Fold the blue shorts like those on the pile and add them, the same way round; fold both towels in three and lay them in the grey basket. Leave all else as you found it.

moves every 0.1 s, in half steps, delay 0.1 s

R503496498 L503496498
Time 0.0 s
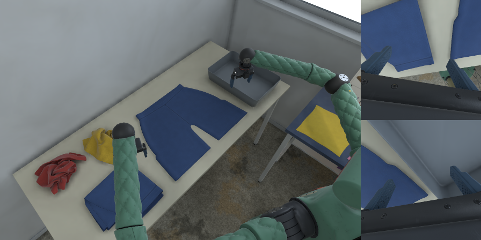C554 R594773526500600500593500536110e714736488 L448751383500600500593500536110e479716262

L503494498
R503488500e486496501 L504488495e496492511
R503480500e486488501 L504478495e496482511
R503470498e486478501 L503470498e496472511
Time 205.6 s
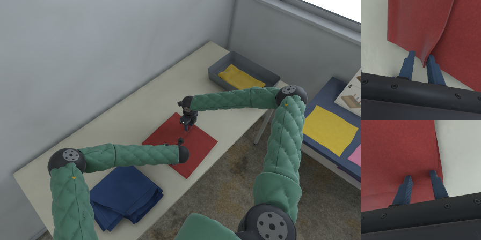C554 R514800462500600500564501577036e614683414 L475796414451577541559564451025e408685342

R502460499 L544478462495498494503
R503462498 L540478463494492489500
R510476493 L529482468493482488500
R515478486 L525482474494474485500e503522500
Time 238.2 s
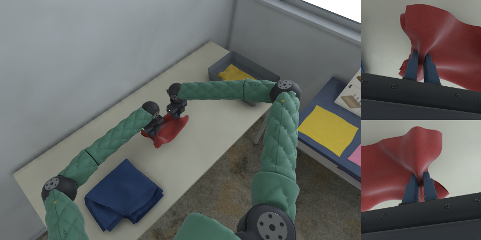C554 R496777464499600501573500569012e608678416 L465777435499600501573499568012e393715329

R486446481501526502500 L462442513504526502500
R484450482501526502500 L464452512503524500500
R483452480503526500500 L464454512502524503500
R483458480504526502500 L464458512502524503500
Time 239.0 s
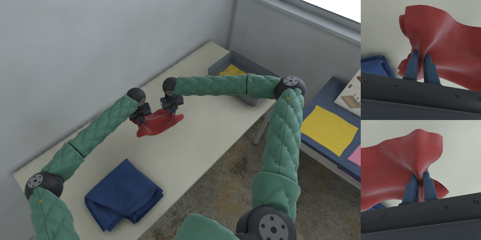C554 R490758457497600506593500536011e609672416 L450758441497600507593500536012e386701328

R476478478504530499500 L464478515504530499500
R474478479503528500500 L466478515504528499500
R470480477503530500500 L465478516506528501500
R469480478504530499500 L466480518506528501500e509490508
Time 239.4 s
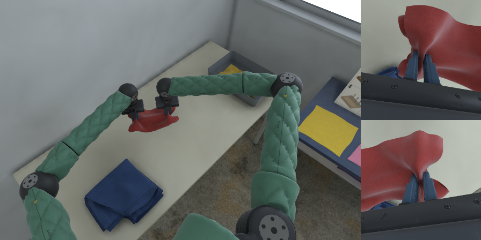C554 R484754453499600509599499515011e605669417 L442754445499600509599499515012e384698327

R466480478504530499500 L464482519504530499500
R464482479506528501500 L466482518503528500500
R462484479506528501500 L466484518503528500500
R459484478503530500500e442492513 L466484518506530501500
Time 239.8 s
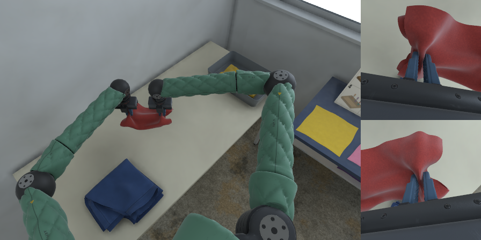C554 R477751448502599512600499494011e598667419 L435751450502599512600499494011e382696326

R458486477503530500500 L464486519506530501500
R455486476504530499500 L464488519504528499500
R455490476504530499500 L468490521504528499500
R455492476503528500500 L468492521506528501500
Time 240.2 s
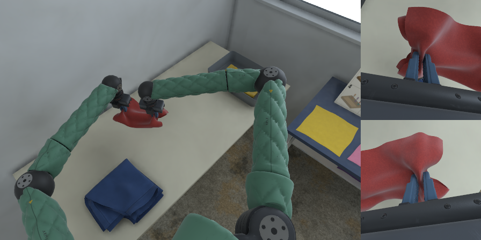C554 R468748444505599514596499472011e588665421 L427748455505599514596499472010e382695326

R463494480503524500500 L473492518504524502500
R474494485503518500500 L480494510503516500500e524498519
R486494491 L490496503502508499500
hold
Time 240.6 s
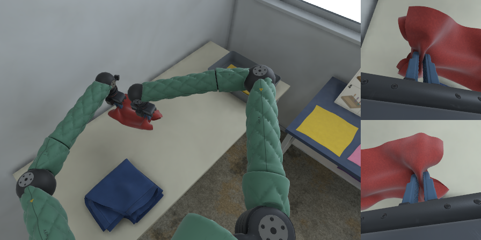C554 R460748441507599515590500456011e579664422 L422748459507599515590500456010e383694327

hold
hold
hold
B500499500
B501496499
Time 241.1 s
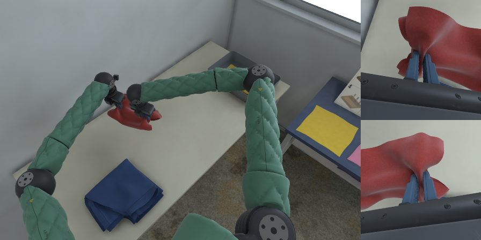C554 R459747441507599515590500455011e579664422 L421748459508598516590500456010e383694327

B503491497
B505485495
R503500500500502500500 B506481493
B507477492
